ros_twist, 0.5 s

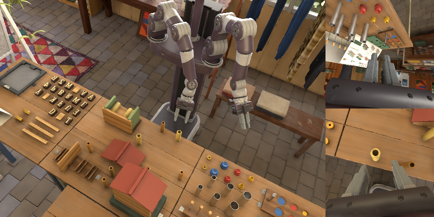R 409 194 155, 50 10 -86, 42 -90 14, 52. L 347 525 282, 50 58 -65, -76 65 1, 14. Base. Camera 1216 467 1352, -54 -27 -80, -51 86 6

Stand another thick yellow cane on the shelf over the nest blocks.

right_twist: {linear: {x: 0.023, y: 0.037, z: -0.037}, angular: {x: 0.22, y: 0.09, z: -0.28}}
right_gripper: {position: 0.052}
left_twist: {linear: {x: 0.001, y: 0.000, z: 0.000}, angular: {x: 0.00, y: 0.00, z: 0.00}}
left_gripper: {position: 0.014}
cmd_vel: {linear: {x: 0.000, y: 0.000}, angular: {z: 0.000}}
